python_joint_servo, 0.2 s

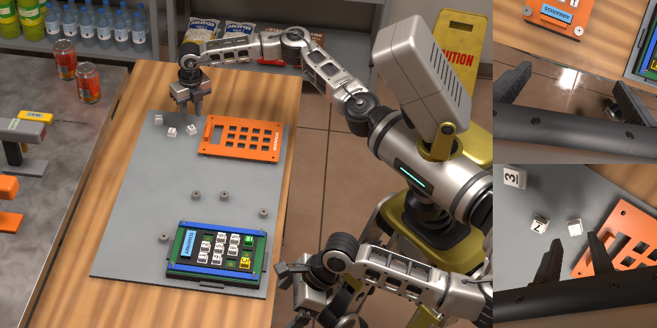R joints 65 101 -76 68 -82 82 63, 252 -688 82, 1 0 -100, -100 10 -1, 34. L joints 108 30 -94 88 -83 72 -160, 540 65 234, 33 -27 -90, -64 -77 0, 110. Torso joints 413. Base. Camera 1146 654 1472, -45 -55 -70, -79 61 3
right.servo_j([1.130, 1.758, -1.318, 1.195, -1.428, 1.426, 1.105])
right.gripper.move(0.034)
left.servo_j([1.885, 0.528, -1.637, 1.543, -1.449, 1.250, -2.795])
left.gripper.move(0.110)
torso.move(0.413)
base.move(0.000, 0.000, 0.000)

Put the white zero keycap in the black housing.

right.servo_j([1.105, 1.742, -1.365, 1.181, -1.398, 1.365, 1.092])
